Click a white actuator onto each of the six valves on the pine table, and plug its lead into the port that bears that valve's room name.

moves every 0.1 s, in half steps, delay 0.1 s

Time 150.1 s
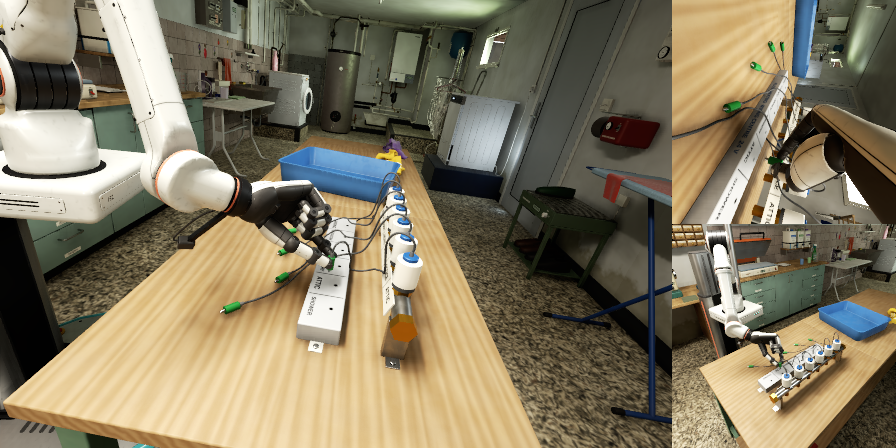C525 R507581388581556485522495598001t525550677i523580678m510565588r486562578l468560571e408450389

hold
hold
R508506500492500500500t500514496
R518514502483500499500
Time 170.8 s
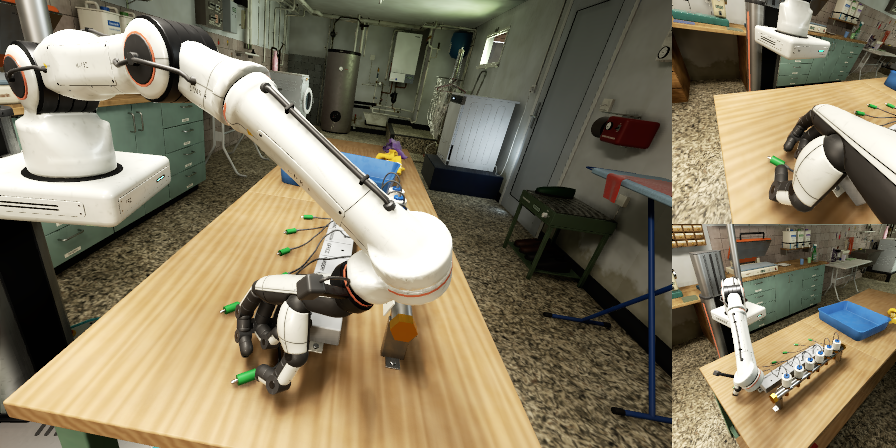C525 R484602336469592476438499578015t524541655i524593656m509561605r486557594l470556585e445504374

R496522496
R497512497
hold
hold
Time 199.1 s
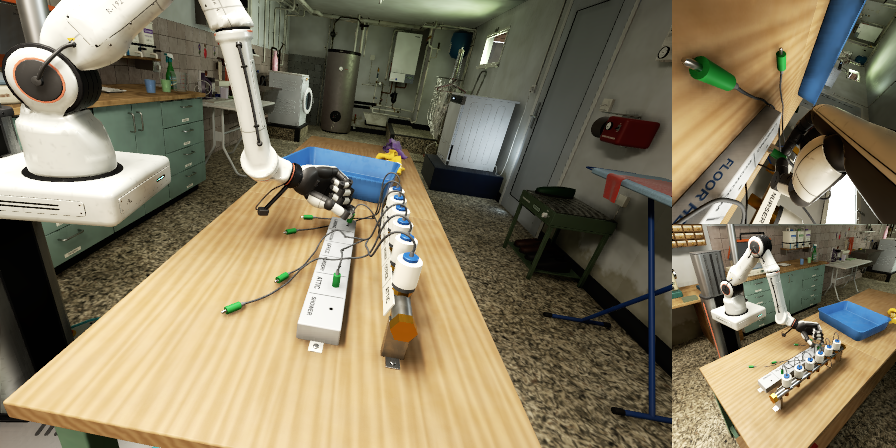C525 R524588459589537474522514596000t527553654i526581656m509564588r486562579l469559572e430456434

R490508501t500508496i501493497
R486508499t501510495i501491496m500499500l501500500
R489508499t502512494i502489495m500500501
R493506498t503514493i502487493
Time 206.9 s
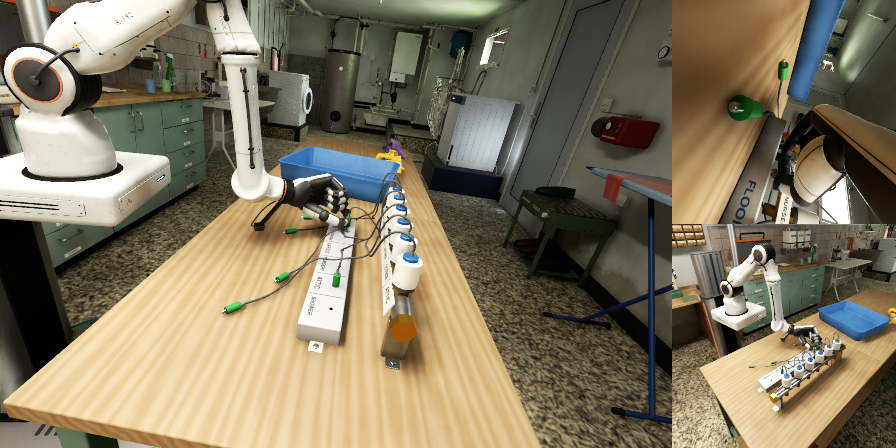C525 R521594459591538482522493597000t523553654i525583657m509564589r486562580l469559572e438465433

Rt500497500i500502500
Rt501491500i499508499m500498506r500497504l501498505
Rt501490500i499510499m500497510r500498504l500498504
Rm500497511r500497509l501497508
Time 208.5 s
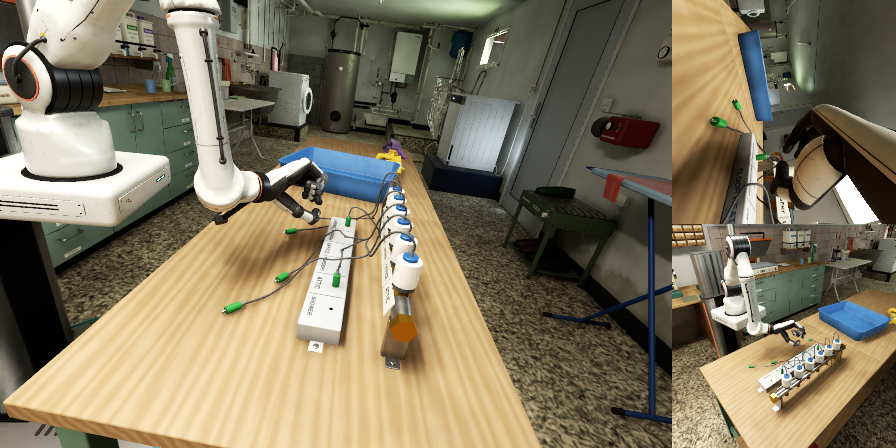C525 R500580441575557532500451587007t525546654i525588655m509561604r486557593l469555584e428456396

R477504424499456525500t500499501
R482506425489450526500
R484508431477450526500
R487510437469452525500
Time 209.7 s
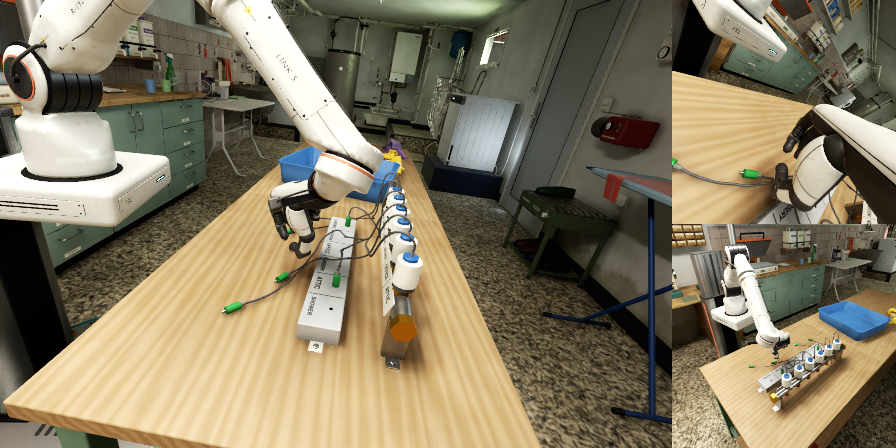C525 R486588406497599516441485579010t524544655i525589656m509562605r486557594l469555584e435464396

R495522480459474518500
R498520489468482512500
R499514496478488506500
R499506499
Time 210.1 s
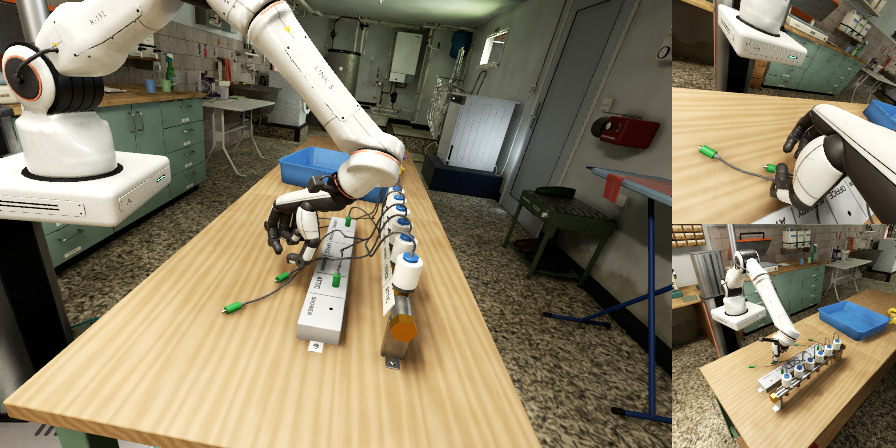C525 R485594400483597484427498569010t524544655i525589656m509562605r486557594l469555584e442470405

R499500499
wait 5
R499500501
hold
hold
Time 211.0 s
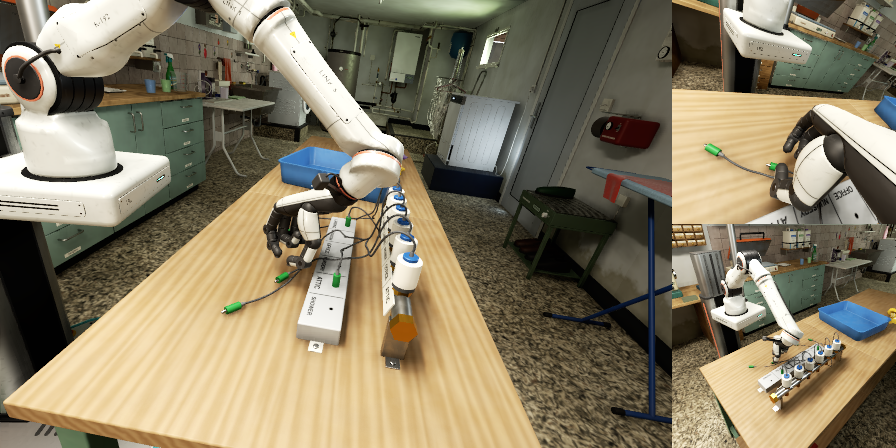C525 R485594399483597481426500567010t524544655i525589656m509562605r486557594l469555584e442470405

hold
R499514501
R499528501
R499534501
R500530500
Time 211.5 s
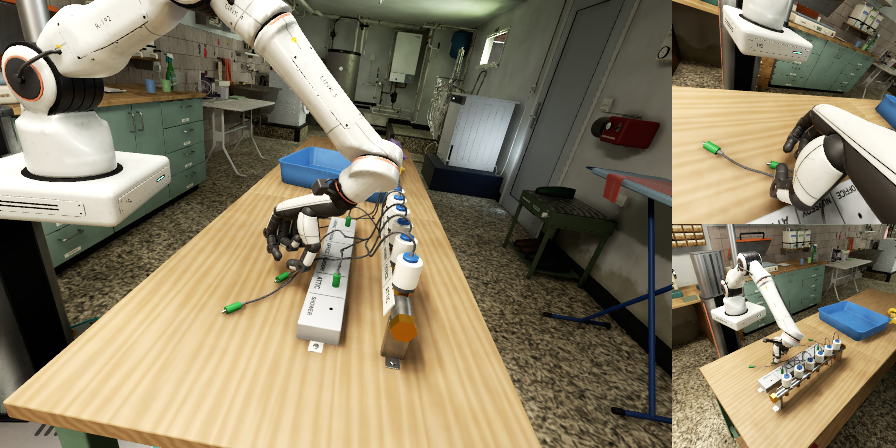C525 R485598400483597481426500567010t524544655i525589656m509562605r486557594l469555584e443472405

R500530500
R497530500500502500500
R491522505500510500500
R484512512501520499500
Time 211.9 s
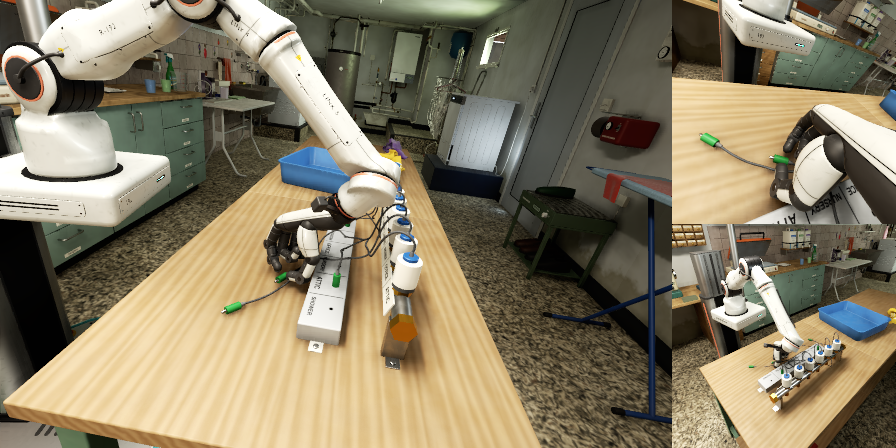C525 R485605400482597481427500568010t524544655i525589656m509562605r486557594l469555584e446476405

R475502520500534497500
R464502529500544500500
R464502535501550501500
R468500536503550500500
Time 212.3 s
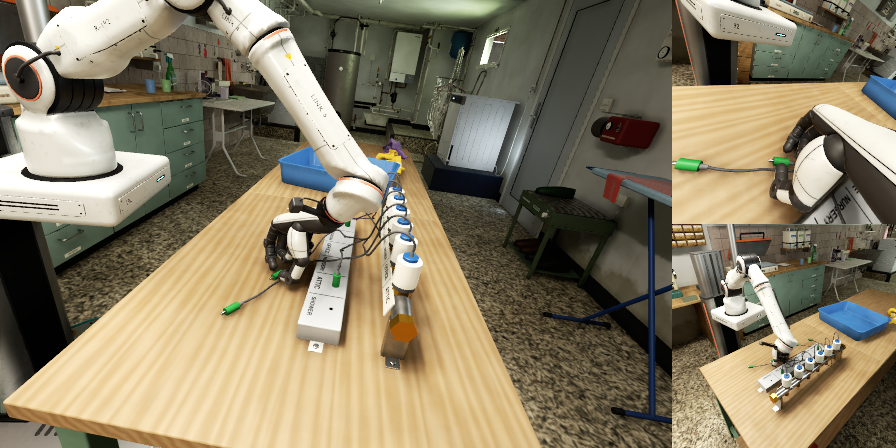C525 R479606405478596486448501585011t524543654i525589656m509562605r486557594l469555584e442471402

R474488531503540500500
R483474523503526500500t500498500i499503500
R500452518500508506500i500503500
R516438515497492511500
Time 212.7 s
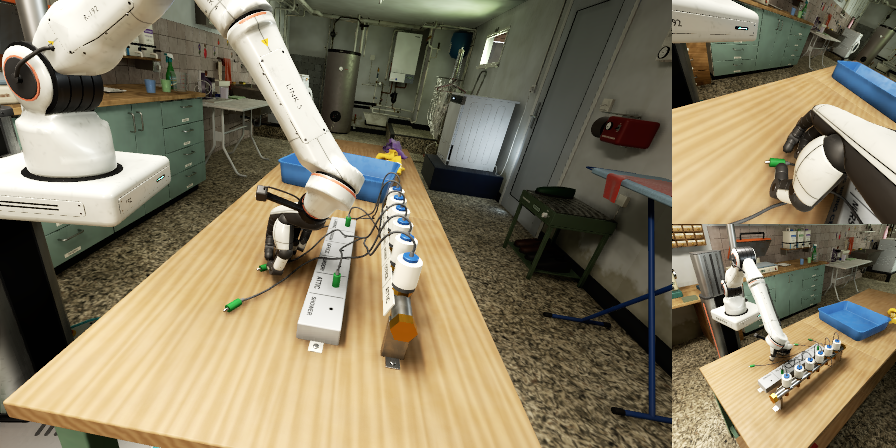C525 R475602411474596492471500596012t524542654i524591656m509562605r486557594l469555584e437464402

R530442516492478518500
R533458516489472526500
R521492511490478525500
R504520502493488517500
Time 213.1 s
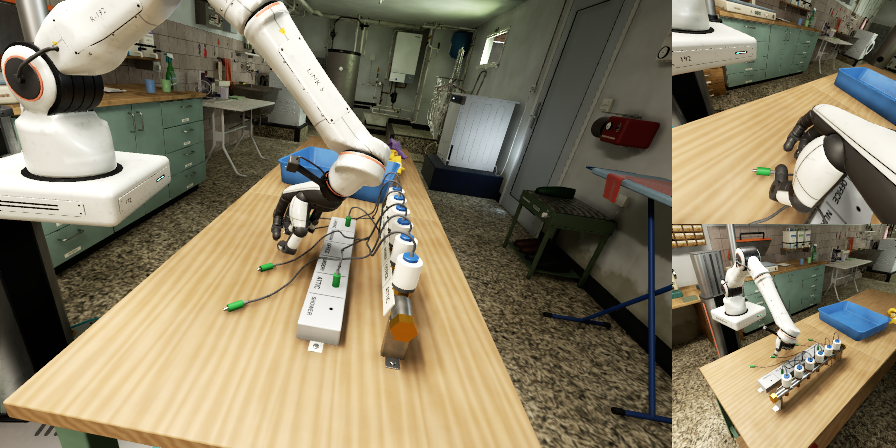C525 R480592414465592483458501591014t524541654i525592656m509562605r486557594l469555584e441468407

R495520497497496511500
hold
R497500500500500500500
hold
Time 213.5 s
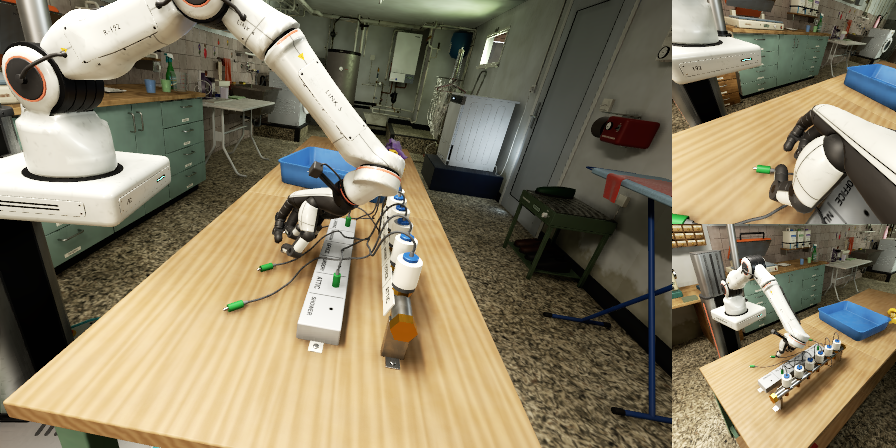C525 R480595414458588478454500589014t524541654i525592656m509562605r486557594l469555584e446475409

R499498499
hold
hold
hold
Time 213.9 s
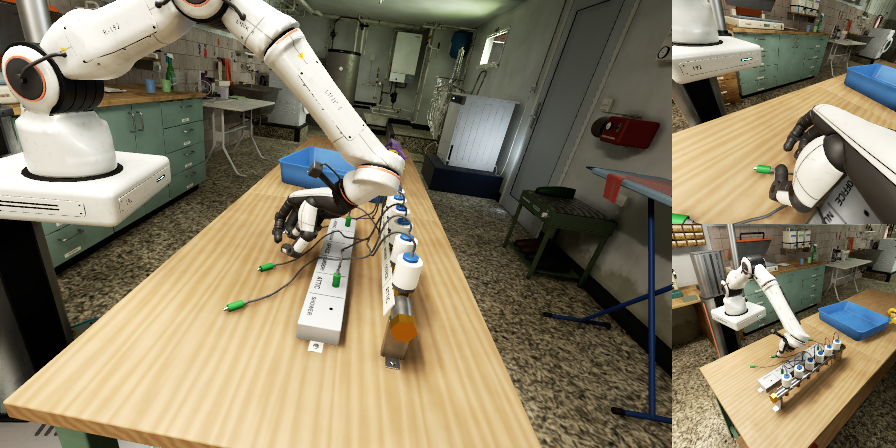C525 R480595414458588478454500589014t524541654i525592656m509562605r486557594l469555584e446475409

R492510494500492500500
R487520488500484500500
R481530482500478500500
R481532479500476500500
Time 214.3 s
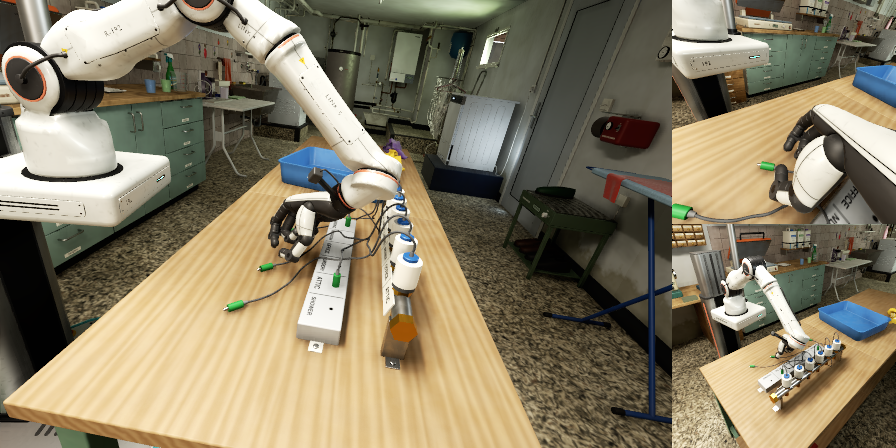C525 R478598412460588475447500585014t524541654i525592656m509562605r486557594l469555584e446476409

R483534483499480499500
R485532486499488499500
R489528491
R492520494
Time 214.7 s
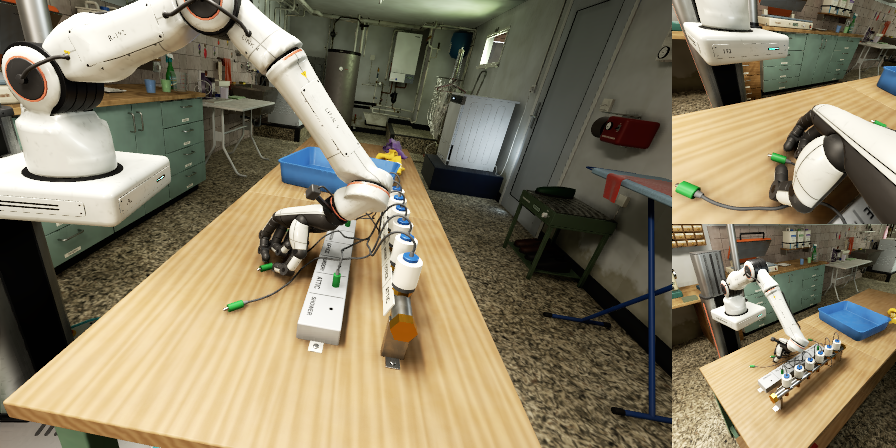C525 R475605408463588470437500578014t524541654i525592656m509562605r486557594l469555584e448479410

R496510498
Ri499500501
R496506498t500499501
hold
Rt499499502i499501502
R499504499
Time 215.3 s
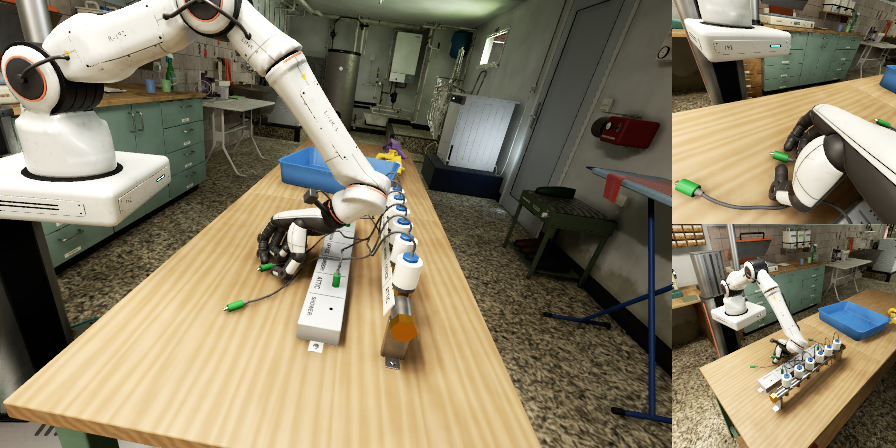C525 R475606408464588470437500577014t524541654i524592656m509562605r486557594l469555584e448480410

R499502499t500502502i500499502
Rt500504501i500496501
R496504498t500504500
Ri501495500
Rt499502500i500496501
Rt499502500i500496500
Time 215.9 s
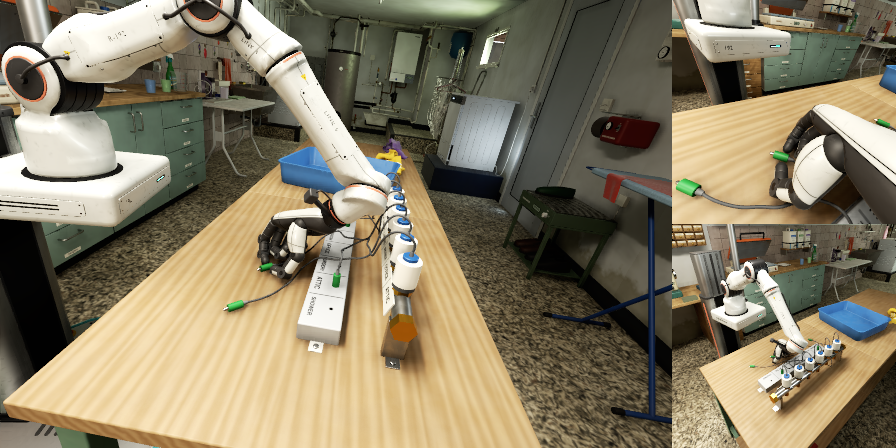C525 R475606408464588470437500578009t525545654i525588656m509561605r486557594l469555584e448480410

Rt499502500i500496500
Rt499503500i500496500
Rt499503501i500496501
Rt499504501i500496501
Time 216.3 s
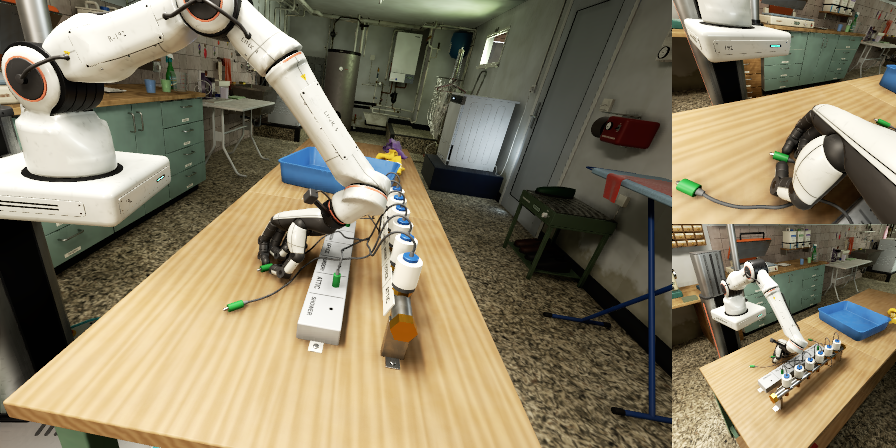C525 R475607407464588470437500578003t525547654i526583656m509561605r486557594l469555584e448480410

Ri500496500
Rt499500499i500499499
Rt500503498i501496498m500500497r500500497l501501498
Rt500507497i501493496m500500495r500500496l501501496
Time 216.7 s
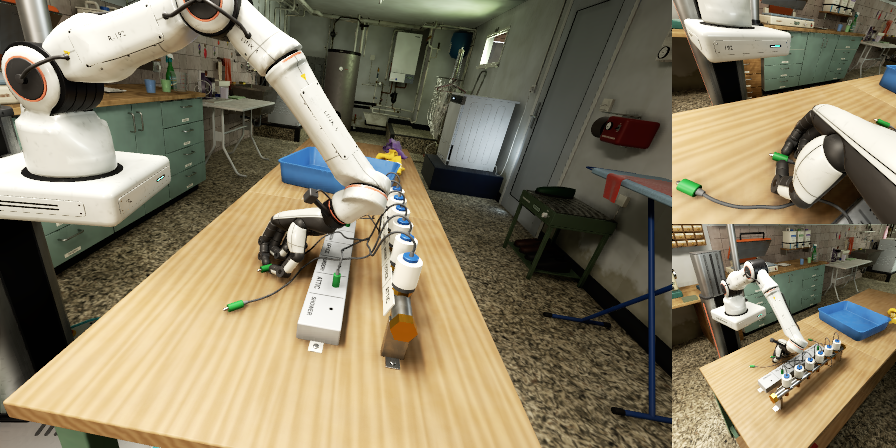C525 R475607407464588470437500578001t525549654i526581656m509561605r486557594l469555584e448480410

Rt500508497r500500496
Rt500509497i501493497m500500495r500500496l501501496
Rm500500496r500500496l501501497
Ri501493497m500500496r500500496l501501497
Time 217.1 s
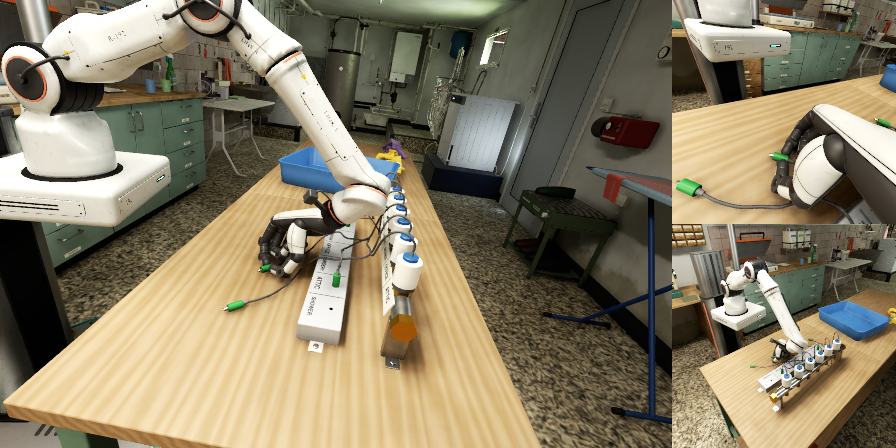C525 R475607407464588470437500578000t525550653i526580656m509562598r486557588l470557579e448480410

Rm500500496r500501496l500501497
Rm500500496r499501496l500501497
R497496500m500500496r499501496l500501497
R497492500m500501496r499501496l500501497
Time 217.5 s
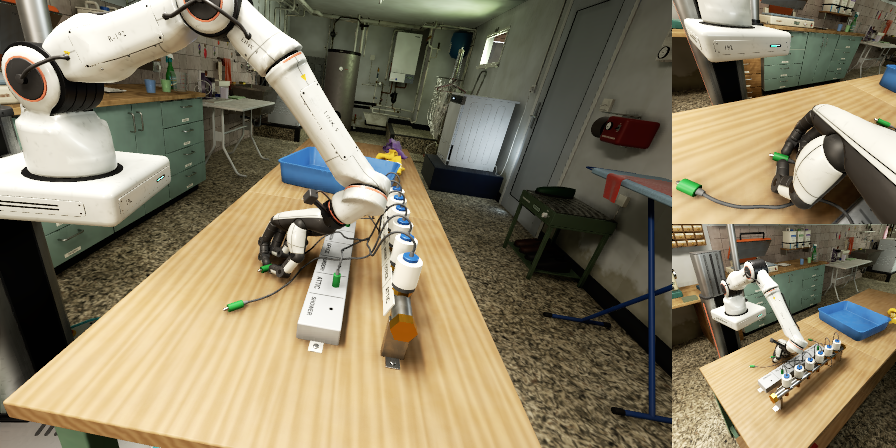C525 R475607407464588470437500578000t525550654i526580656m509562593r486558583l470558575e448480410

R499484501t501507498i501493497
R499476501t501504499i501496499m500502498r500502498l500501498
R499470501t501503499r500502499
R497468500
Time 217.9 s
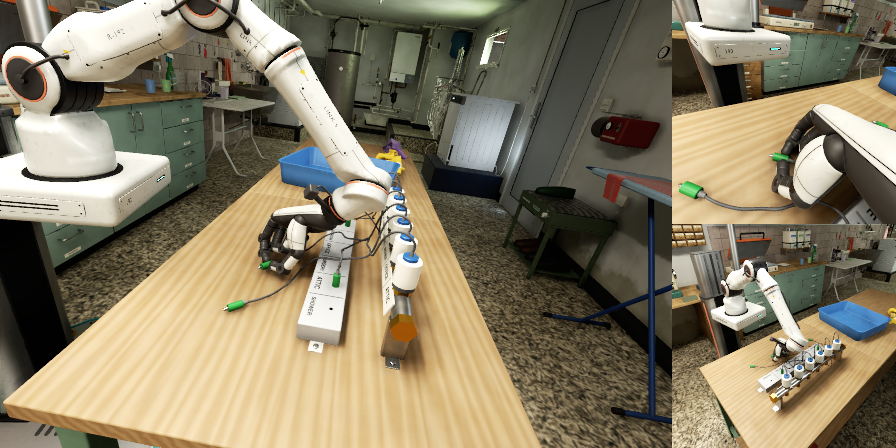C525 R475604408464588470437500578000t524550654i526580656m509563590r486559580l469559573e447478410

R499478499l501499501
Rm500500501
hold
hold
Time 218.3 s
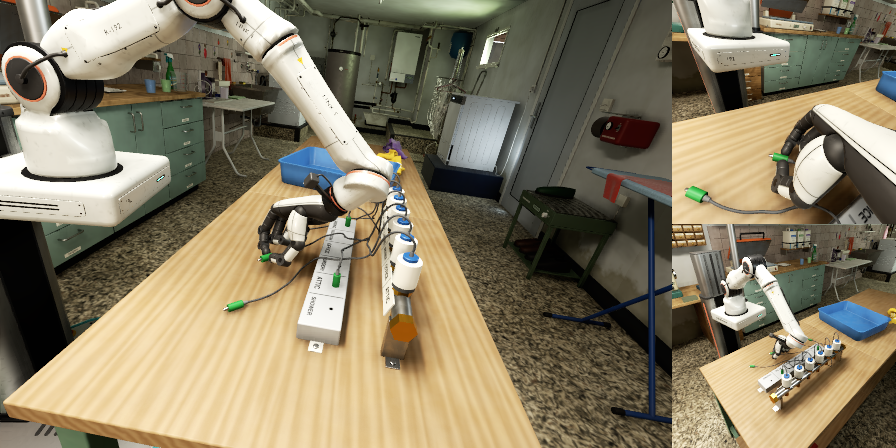C525 R475599408464588470437500578001t525550654i526580657m509564590r486560580l469559573e446475410

R500484494510506494500t501505498
R503470489523514487500t501507497i501493496
R505464479534522478500t501509496i501491495
R510466472540528473500t502511495i502489494m500500499
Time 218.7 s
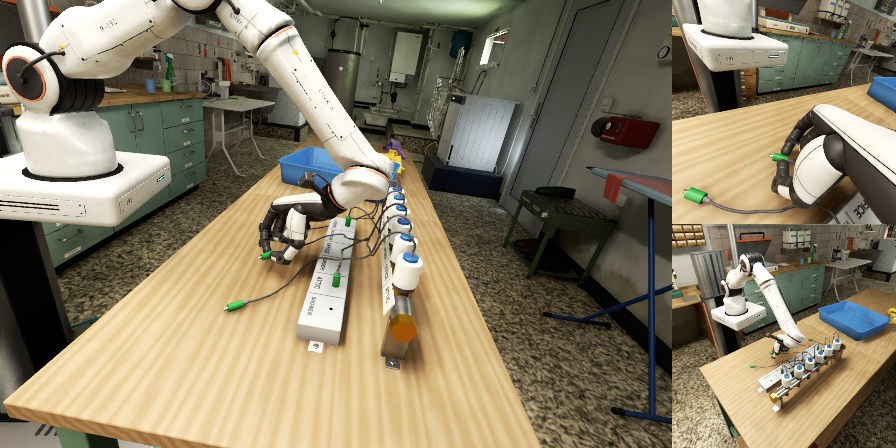C525 R475597407467592479441497581001t525550654i526580657m509564590r486560580l469559573e443472407

R515468465541532468500t502512495i503488494l500501500
R515472463539534465500t502514494i503487493r500501499
R515476463536534462500t502516493i502485492
R516478461532534461500t502517491i502484490
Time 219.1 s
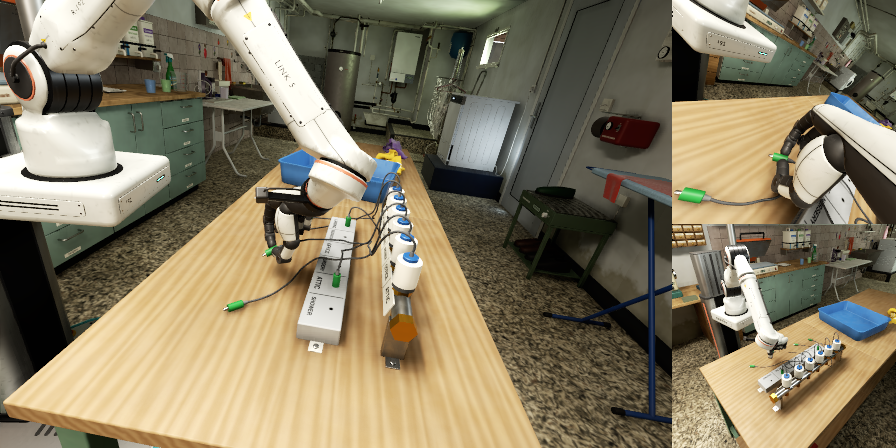C525 R480590402488599513458484589000t525551654i528579656m509564589r486561580l469560573e434463393

R519480459528536459500
R519482459524536457500t503518491i503483490
R521484457518538454500
R522484456513538454500
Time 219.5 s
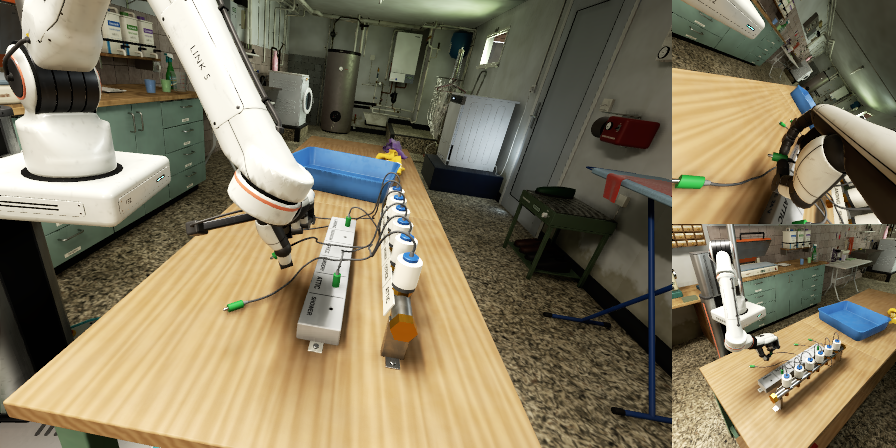C525 R486586394525592532476474594000t525551654i530579656m509564589r486561580l469560573e423458382

R525486456507538454500
R529488455500540455500
R534490451491540454500
R537494451484540455500
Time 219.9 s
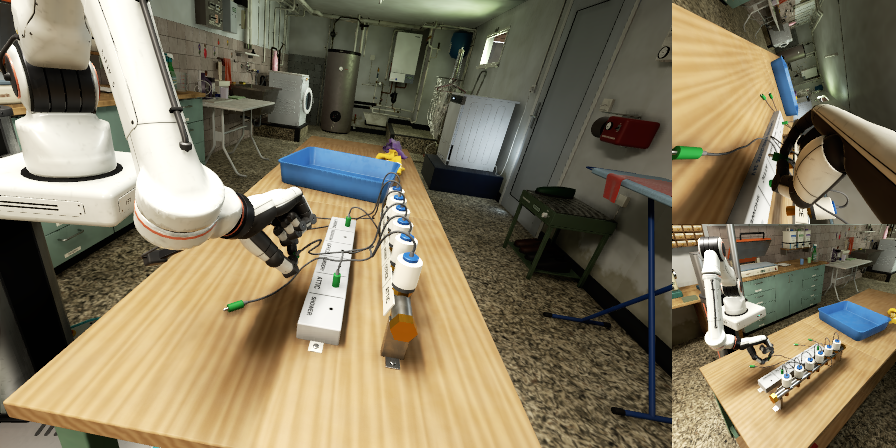C525 R496582382566572520499474597000t525551654i528579656m509564589r486561580l469560573e414455375

R542502454477536462500
R545508460474532467500
R540514473474522477500
R529516485480514486500
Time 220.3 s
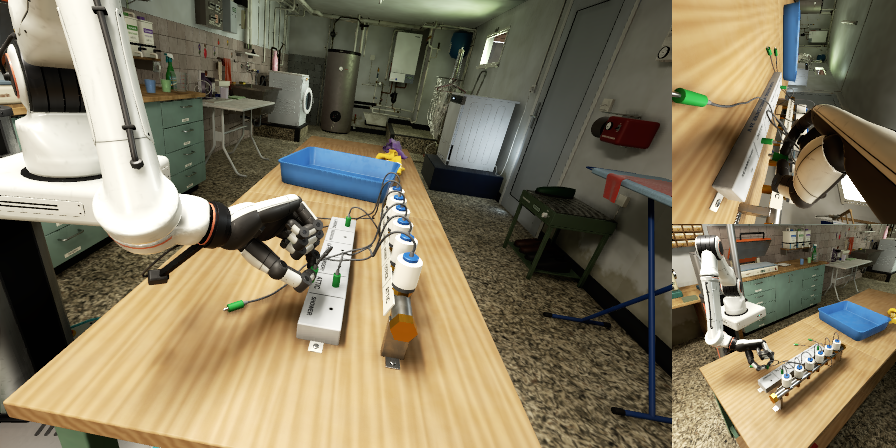C525 R506582370585553491518488598000t525551654i528579656m509564589r486561580l469560573e414455375

R517510495
hold
Rt504517492i501485492l500500499
Rt503513494i500489495m500501499r499501498
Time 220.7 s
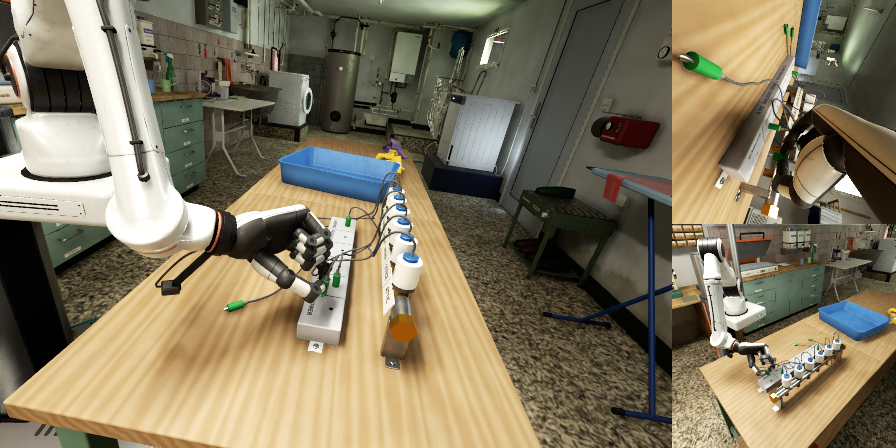C525 R510583368586548483522494597000t525551654i528579656m509564589r486561580l469560573e416456375

Rt503509496i499492497m500501498
Rm500500499r500500499
Ri501492496
hold
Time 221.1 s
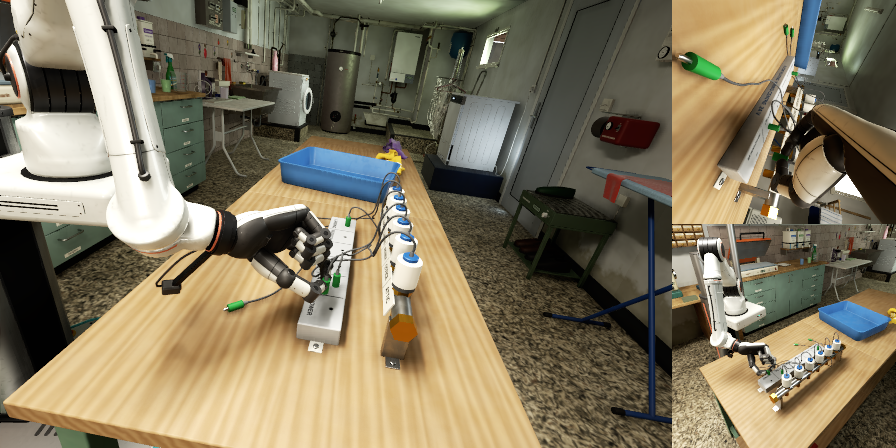C525 R510583368586548484522494597000t526551654i526580657m509565588r486561578l468560572e416456375

hold
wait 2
R500498503
hold
hold
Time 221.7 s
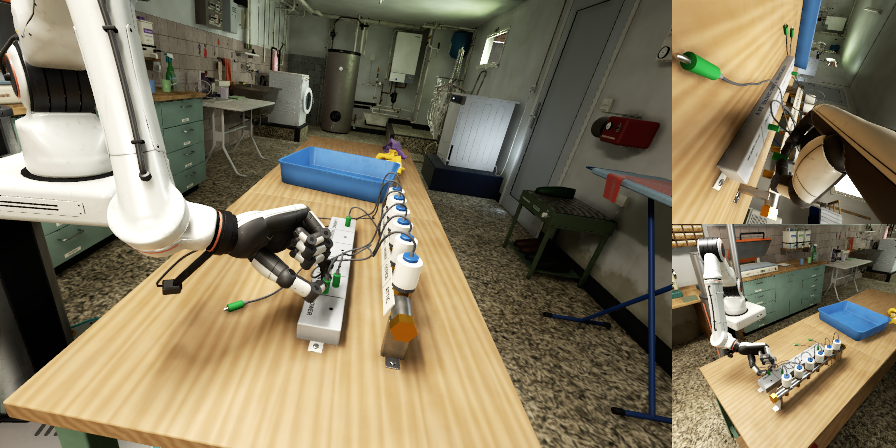C525 R510583369586548484522494597000t527551654i526580657m509564588r486561578l468560572e416456375

hold
R508504500492500497500
R517512501485500495500
R518520502488500495500
R511526501492500497500t501510496i502490494m500500501r499500501l501500501
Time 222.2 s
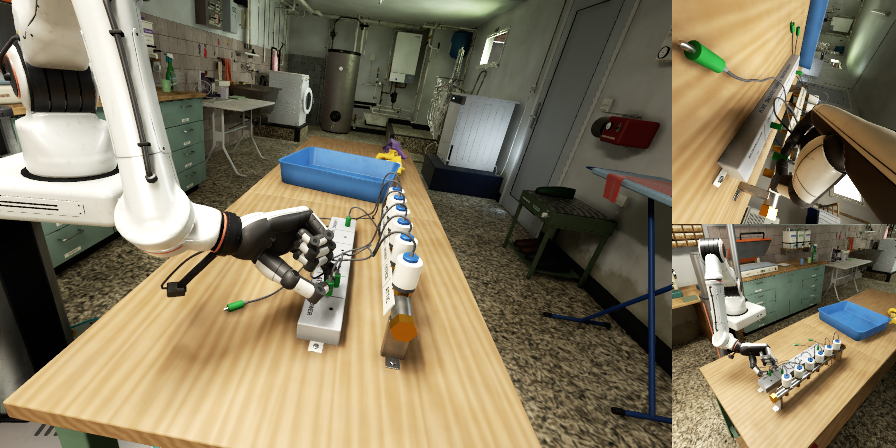C525 R513585369587545481522500598000t527551654i526580657m509564588r486561578l468560572e418458375

R504524502t499509496i502491495
R499516501
R497514500
R497512500
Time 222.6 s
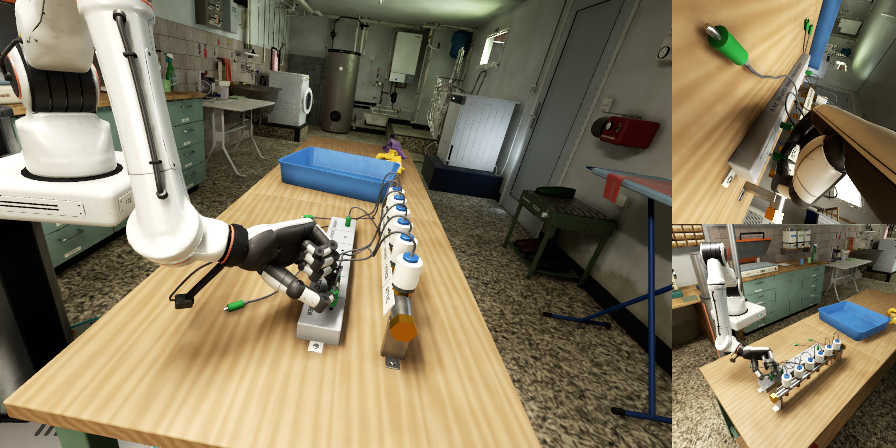C525 R514590369588543480522502598000t525551654i526579657m509564589r485561580l468560572e421461374

hold
R499504501t502510496i502489495
Rt502512495i502488494
Rt503514494i503486493
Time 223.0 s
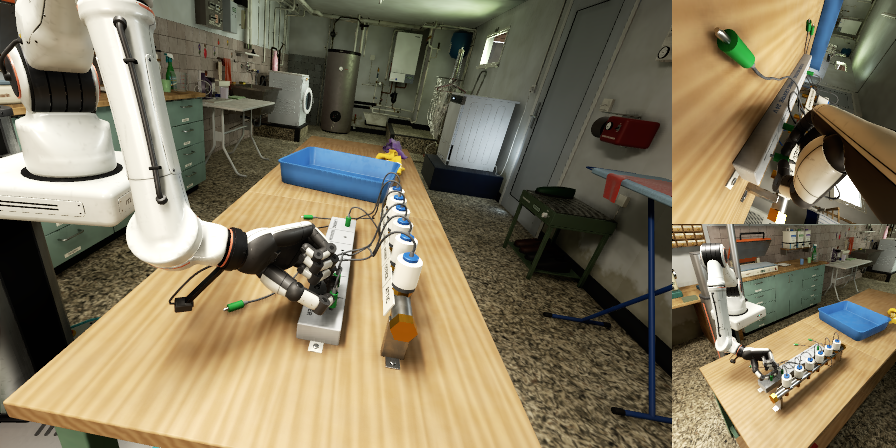C525 R514591369588543480522502598000t523551654i526579657m509564589r485561580l468560572e421462374

Rt503516492i503484491
Rt504517492i503483490
Rt504518491i502482489
Rt504521489i503479487
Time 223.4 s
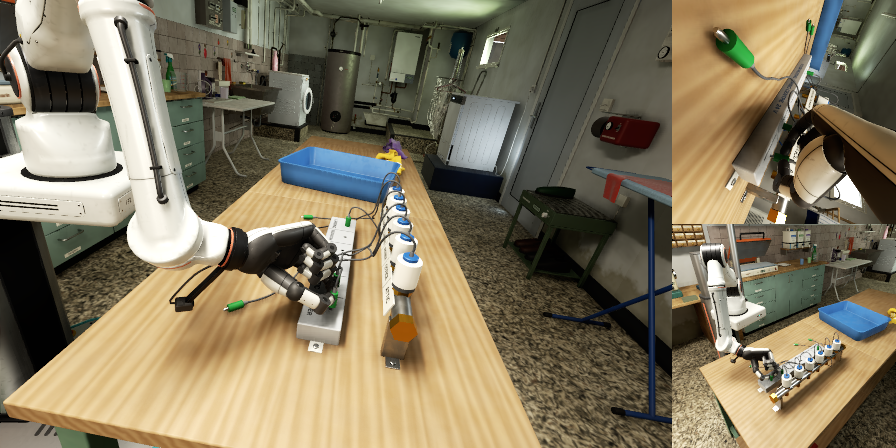C525 R514591369588543480522502598000t523552654i527579657m509564589r485561580l468560572e421462374

R499504499507500499500t505527485i506474483
R496504498511500498500t505528484i506473482
R496508498509500498500
R497510500t505528484
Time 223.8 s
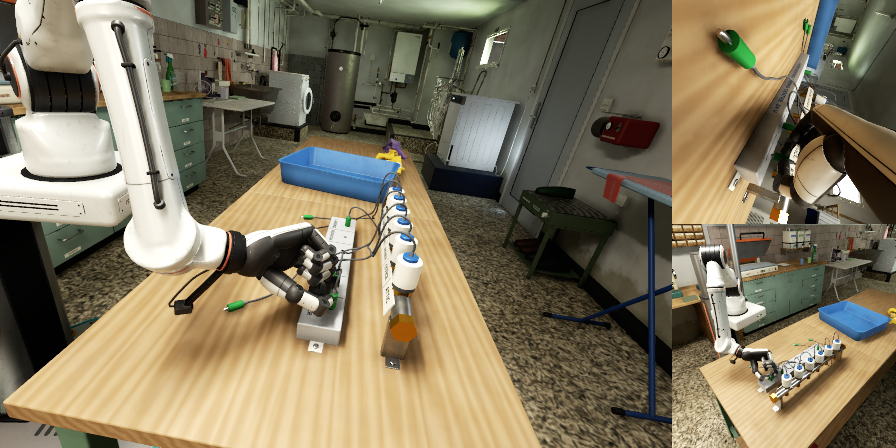C525 R513591368588544481522498598000t523552654i526579657m509564589r485561580l468560572e421463372

R497514500
R499518501
R499518501
R499518501
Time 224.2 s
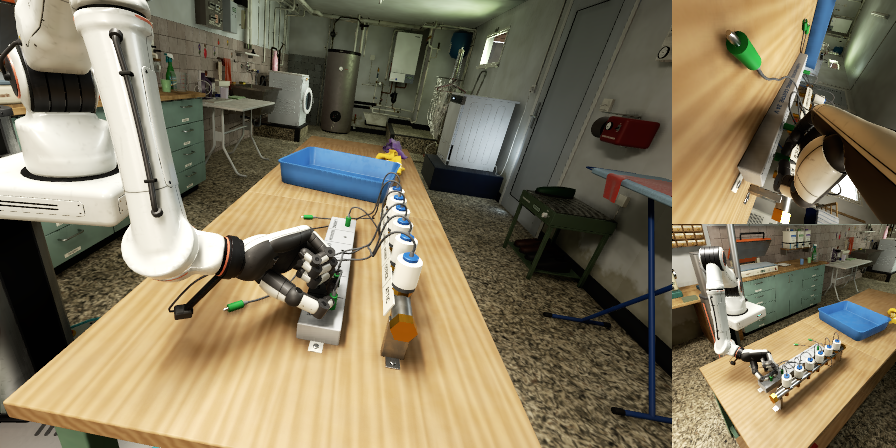C525 R513593368588543482522496598000t522552654i526580657m509564589r485561580l468560572e423465371

R499516501
R499518501
hold
hold
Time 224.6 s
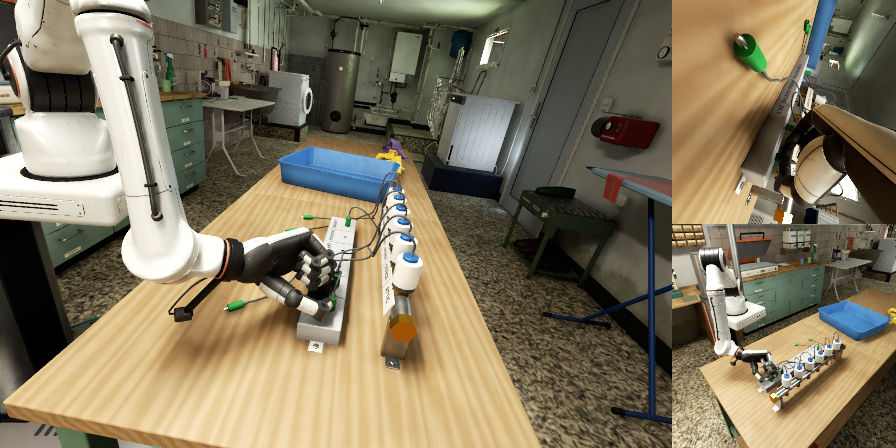C525 R513593368589543482522497598000t521553654i526580657m509564589r485561580l468560572e423466371

R500512500
R500506500
hold
hold
